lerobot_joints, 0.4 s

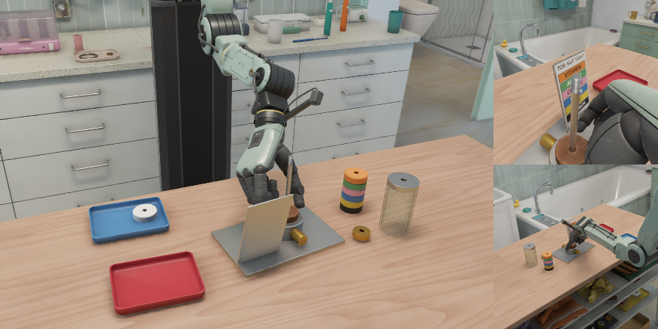R joints -5 16 78 -25 -53 81, 753 13 908, 44 29 -85, 54 -84 0, 41, tips 20 15 149, 20 98 150, 8 53 90, -14 48 80. Torso joints 769. Camera 1489 -292 1438, -84 26 -48, 28 96 3
{"j1.pos": -4.8, "j2.pos": 16.2, "j3.pos": 78.2, "j4.pos": -24.6, "j5.pos": -53.3, "j6.pos": 80.6, "grip.pos": 36, "thumb_x.pos": 19.5, "thumb_y.pos": 14.8, "thumb_z.pos": 148.7, "index_x.pos": 19.8, "index_y.pos": 97.6, "index_z.pos": 149.9, "middle_x.pos": 8.2, "middle_y.pos": 52.6, "middle_z.pos": 89.6, "ring_x.pos": -13.6, "ring_y.pos": 48.1, "ring_z.pos": 79.6, "t1.pos": 769.2}

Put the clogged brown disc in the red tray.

{"j1.pos": -4.7, "j2.pos": 16.0, "j3.pos": 78.5, "j4.pos": -24.5, "j5.pos": -53.4, "j6.pos": 80.4, "grip.pos": 29, "thumb_x.pos": 19.5, "thumb_y.pos": 19.8, "thumb_z.pos": 148.7, "index_x.pos": 19.8, "index_y.pos": 91.6, "index_z.pos": 149.9, "middle_x.pos": 8.2, "middle_y.pos": 52.6, "middle_z.pos": 89.7, "ring_x.pos": -13.6, "ring_y.pos": 48.0, "ring_z.pos": 79.8, "t1.pos": 769.2}
